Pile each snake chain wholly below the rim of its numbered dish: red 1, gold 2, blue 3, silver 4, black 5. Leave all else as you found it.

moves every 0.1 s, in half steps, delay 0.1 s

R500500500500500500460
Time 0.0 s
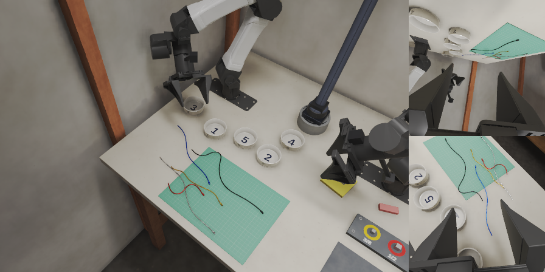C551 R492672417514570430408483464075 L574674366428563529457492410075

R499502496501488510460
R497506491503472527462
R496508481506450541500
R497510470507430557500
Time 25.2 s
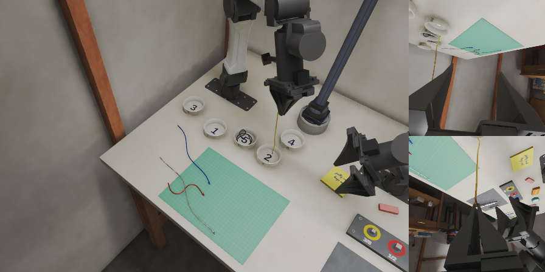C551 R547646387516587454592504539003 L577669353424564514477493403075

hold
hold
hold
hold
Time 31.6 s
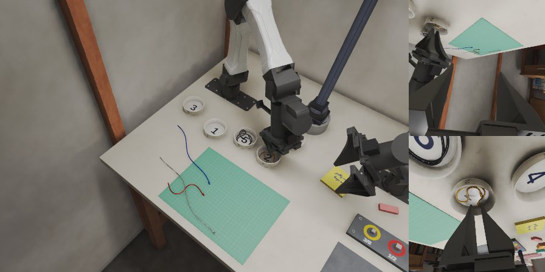C551 R549697393512595472589502545013 L577669353424564513477493403075

R364490400506496497500
R351518409509494497500
R344528419507494496500
R341526419502494496500
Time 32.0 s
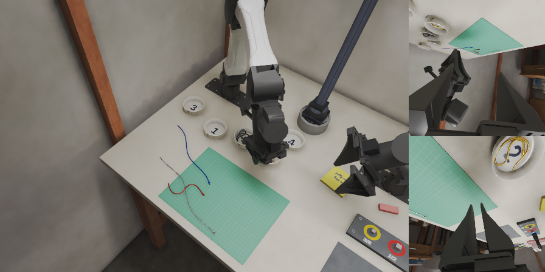C551 R530690376512594469591502541013 L577669353424564513477493403075

R337528414493496496500
R340534415489496497500
R362542429492498497500
R391546443
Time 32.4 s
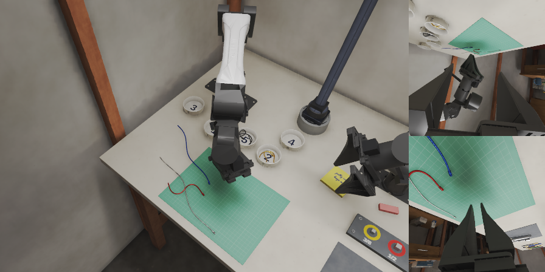C551 R508694365512594468592502539013 L577669353424564513477493403075

R431536455
R463524469494494497500
R485510476
hold
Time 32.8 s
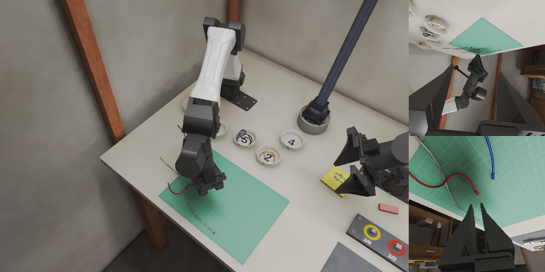C551 R497699361512594468592501538013 L577669353424564513477493403075

R501504480493496498512
R506522486496494498500
R514542492499494499500
R516554496500496497500
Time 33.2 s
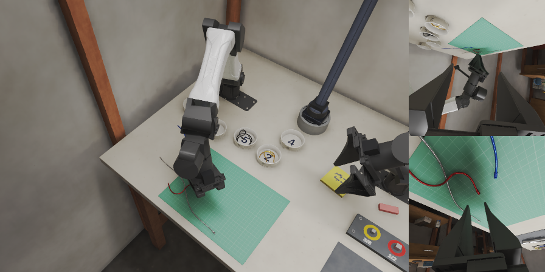C551 R497699360512593466592502539025 L577669353424564513477493403075

R517564503504498496500
R517566509507498496500
R515560508507498496500
hold
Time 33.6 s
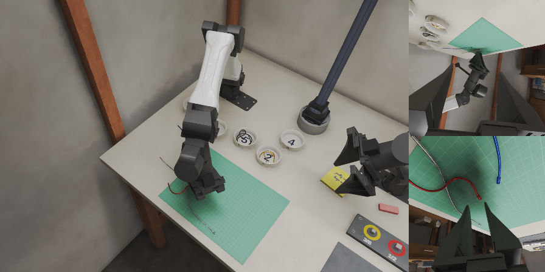C551 R497704361513594467592501540025 L577669353424564513477493403075

R513534502
hold
hold
R510526502503500497474
hold
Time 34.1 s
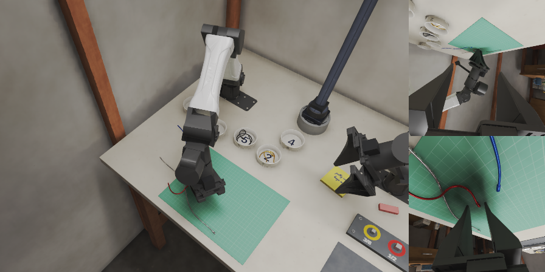C551 R498706361513594468592501540025 L577669353424564513477493403075

hold
hold
hold
hold
R484482518508502506500
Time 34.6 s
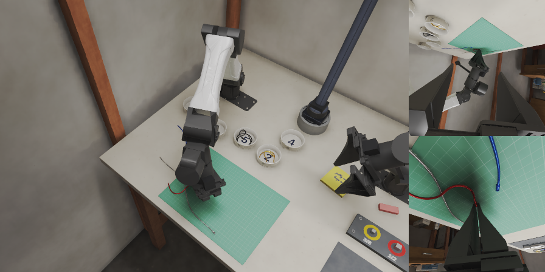C551 R498706361513594468592501540004 L577669353424564513477493403075

R459438530511504512500
R437392538512508519500
R418348536506510524500
R409320528499512528500
R411314531495512530500
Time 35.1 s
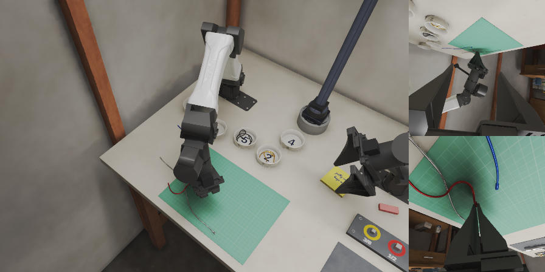C551 R494700363510595472593502538004 L577669353424564513477493403075

R427332539496512525500
R443360545502510523500
R455382551507508519500
R466392557508504517500
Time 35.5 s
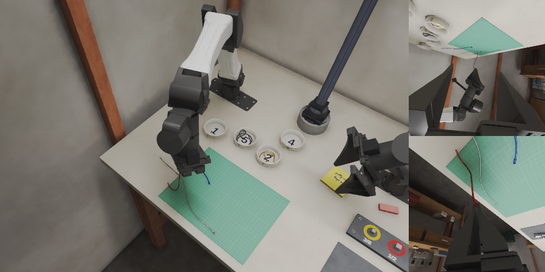C551 R482676364496594466594515531004 L577669353424564513477493403075

R488394569507498516500
R516392584504490516500
R549394608502482514500
R577398628500474514500
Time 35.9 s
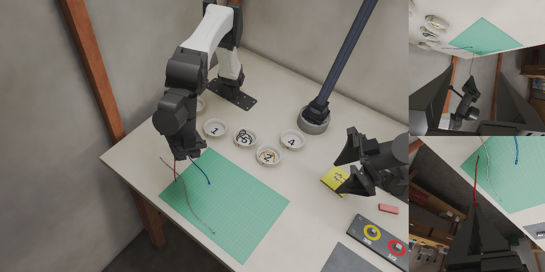C551 R480667369491594468593519531004 L577669353424564513477493403075

R599424652502468511500
R612456666508464509500
R608488673510462507500
R595512674510464507500
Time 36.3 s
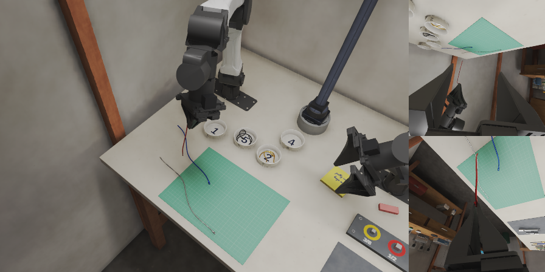C551 R493654388491593464587525542004 L577669353424564513477493403075

R580530667510466507500
R566540652508468506500
R549542625505474506500
R534540597505480506500
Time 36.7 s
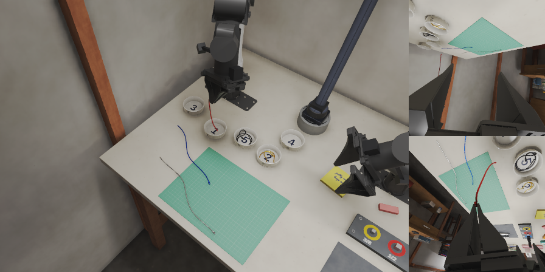C551 R504656407494593465580525554004 L577669353424564513477493403075

R521532563
R510520537
R502512520504494504500
hold
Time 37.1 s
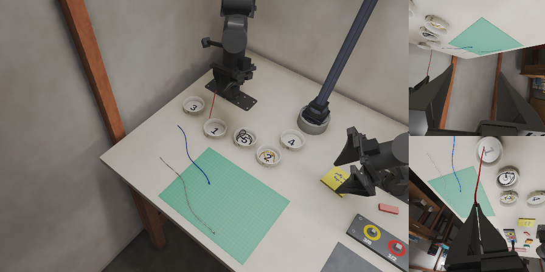C551 R508660418496594465576526560004 L577669353424564513477493403075

hold
hold
hold
hold
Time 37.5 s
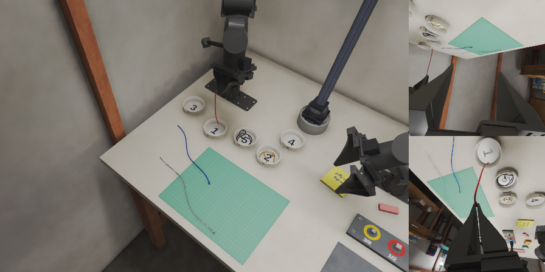C551 R508660418496594465576526560004 L577669353424564513477493403075

hold
hold
hold
hold
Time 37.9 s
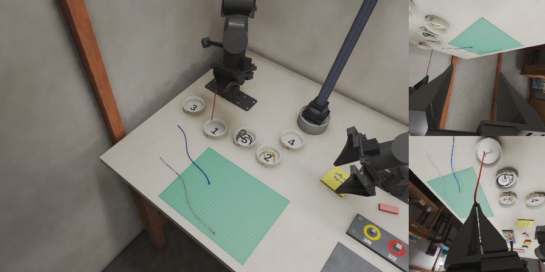C551 R508660418496594465575526560004 L577669353424564513477493403075

hold
hold
hold
hold
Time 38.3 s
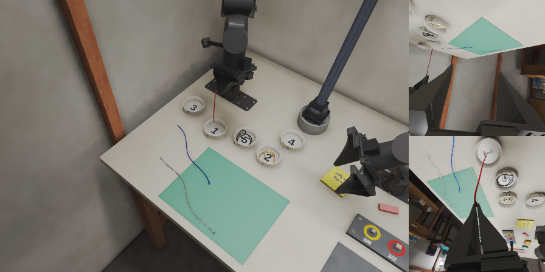C551 R508660418496594465575526560004 L577669353424564513477493403075

hold
hold
R499514490497500503500
R499528476493502501500
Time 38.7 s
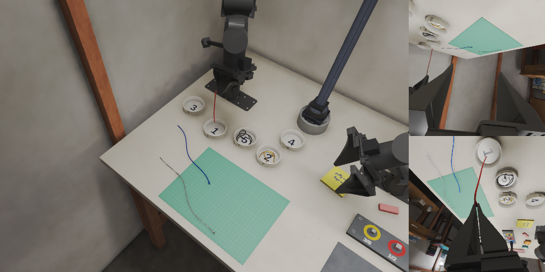C551 R508660418496594465575526560004 L577668353424564513477493403075

R492550471493506501500
R484570468496508501500
R478586465500512500500
R477594464503512500500
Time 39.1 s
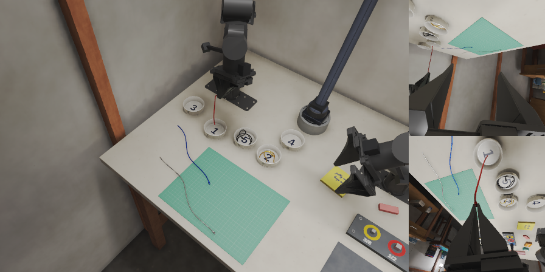C551 R508666417496594466576525560004 L577668353424564513477493403075

R493598463503504500500
R511598465500494500500
R526592475496486501500
R533582488490482501500
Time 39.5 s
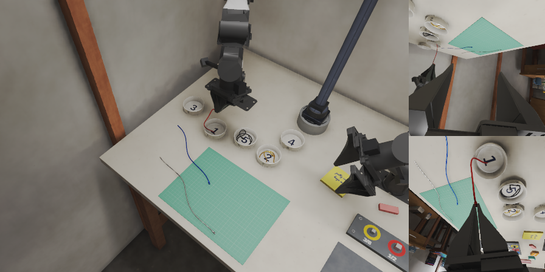C551 R507679414496595470577522560004 L577668353424564513477493403075

R523580504487488501500
R507578519486498502500
R489580527487508501500
R479582531493514501500
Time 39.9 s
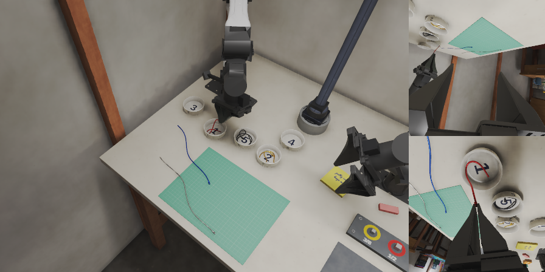C551 R510691417497595469574523564004 L577668353424564513477493403075

R484580526500512500500
R491570522506506500500
R498548510
hold
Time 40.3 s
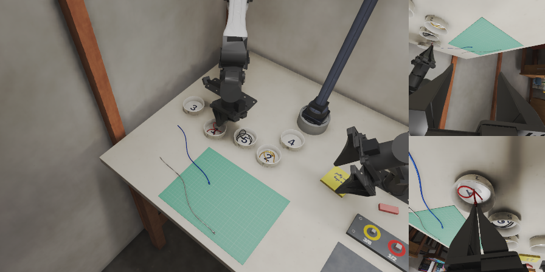C551 R509701422496596471576521561004 L577668353424564513477493403075

hold
hold
hold
hold
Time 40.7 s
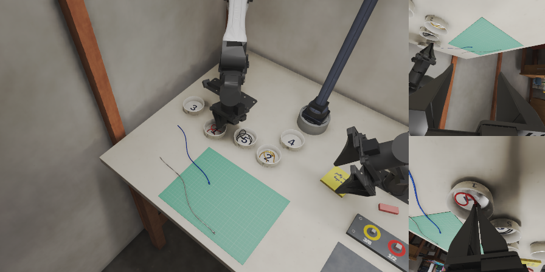C551 R509703422496596471576521561004 L577668353424564513477493403075

hold
hold
hold
hold
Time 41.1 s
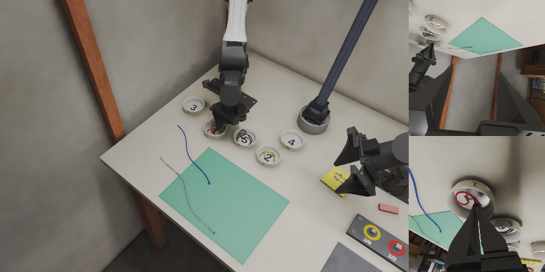C551 R509703422496596471576522561004 L577668353424564513477493403075

hold
hold
hold
hold
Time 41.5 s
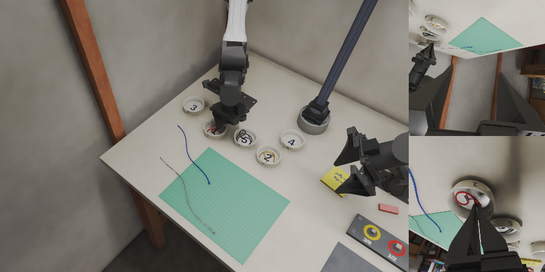C551 R509703422496596471576522561004 L577668353424564513477493403075

R500510503503500500510
hold
hold
R500508503
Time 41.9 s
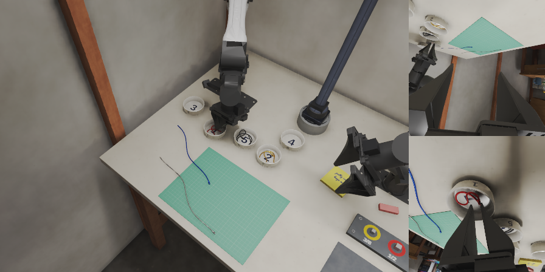C551 R509703422496596471576521561014 L577668353424564513477493403075

R500508503500500500500
hold
hold
hold
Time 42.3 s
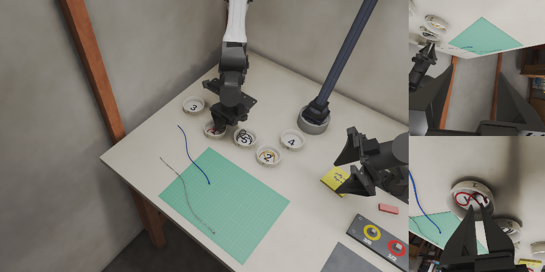C551 R509703422496596471576521561014 L577668353424564513477493403075

R500506503
hold
hold
hold
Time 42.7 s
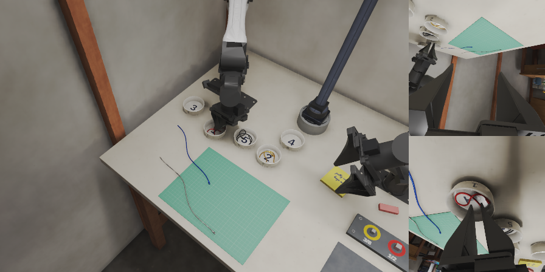C551 R509703422496596471576521561014 L577668353424564513477493403075

hold
hold
R503474506503502497500
R504440499502506493500
R505410462500518486500
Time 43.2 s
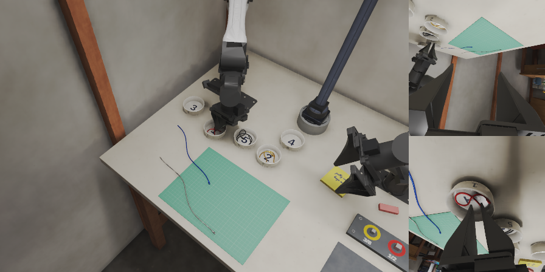C551 R509703422497596473576520561014 L577668353424564513477493403075

R504386411494532479500
R496402356487544471500
R488440324488550467500
R480484313491554464500
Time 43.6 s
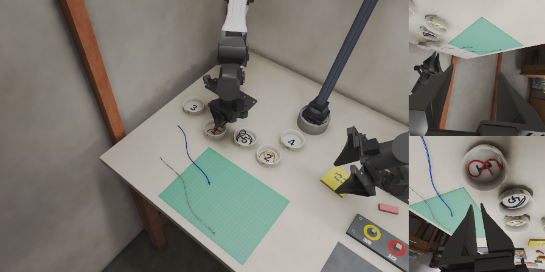C551 R508689410499595468583519553014 L577668353424564513477493403075

R475514307493552466500
R470538305491548470500
R469554315489540474500
R475560342492530480500
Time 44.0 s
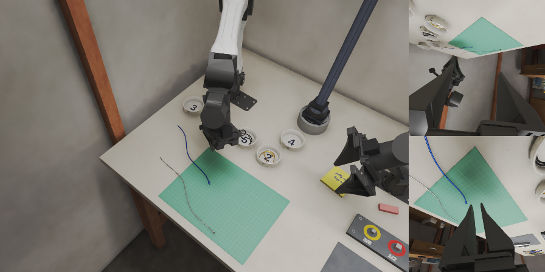C551 R504691384505595468594506532014 L577668353424564513477493403075

R485560376
R494544415495512489500
hold
R501508466
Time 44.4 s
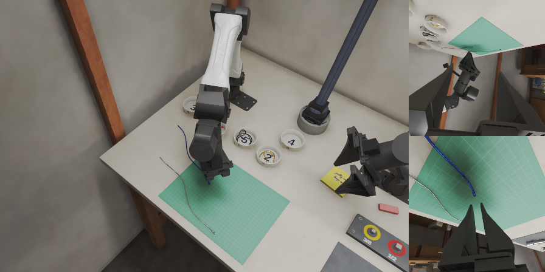C551 R502699372507594467597502526014 L577668353424564513477493403075

hold
R499500479494502497512
R496520487497504497500
R494538497500504497500
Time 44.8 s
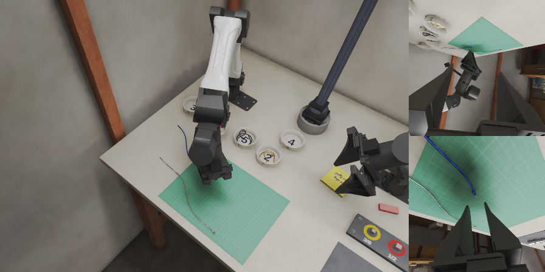C551 R502699370507594466597501525026 L577668353424564513477493403075

R493550498
R493560504
R497562511504504496500
R500556511506502495500
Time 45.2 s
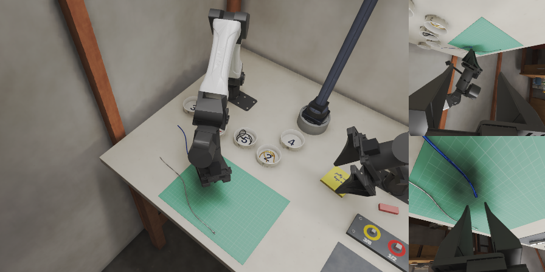C551 R502703370507594466597502524026 L577668353424564513477493403075

R501542507504502496500
hold
hold
R501528501502502496474
hold
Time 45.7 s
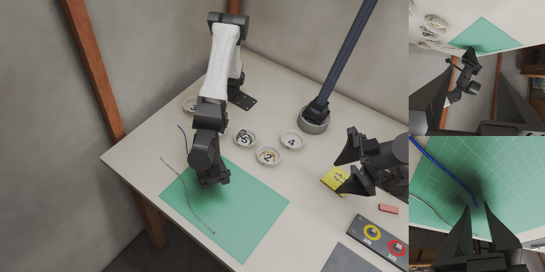C551 R502706371507594467597501524026 L577668353424564513477493403075

hold
hold
hold
hold
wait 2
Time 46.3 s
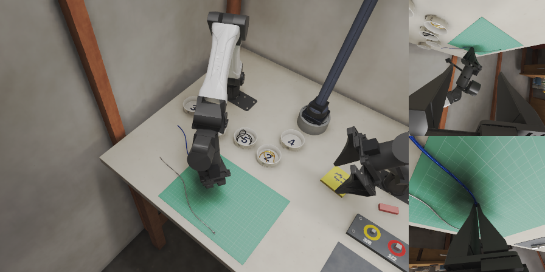C551 R502706370508594467597501524004 L577668353424564513477493403075

R489494532506516500500
R477458560507532502500
R462420588504546502500
R448384614500560503500
R441356627493568507500
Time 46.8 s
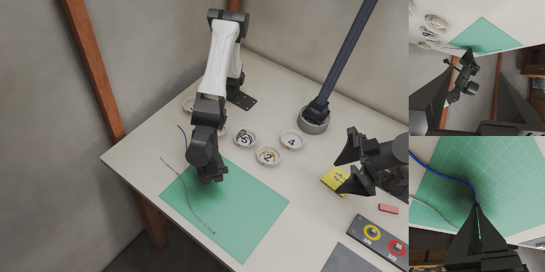C551 R500703375505594467599500516003 L577668353424564513477493403075

R442348634487574507500
R449362647489576505500
R454378656490578501500
R456380657489580500500
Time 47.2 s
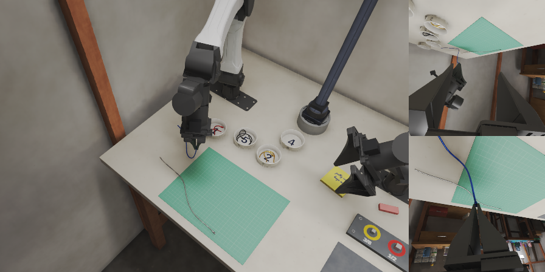C551 R490679391488589456598504482003 L577668353424564513477493403075

R454376653484582501500
R456376649483580502500
R460378642480578502500
R466382628481572504500
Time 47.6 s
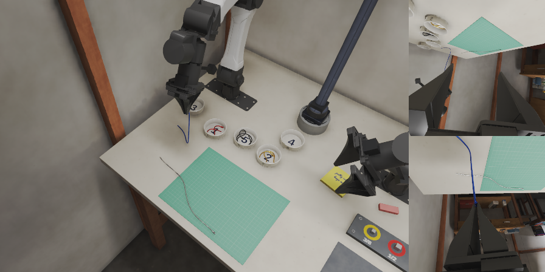C551 R484665407474585455589503454003 L577668353424564513477493403075

R474392615481566504500
R486410604484558501500
R496424597487556498500
R504430595485558495500
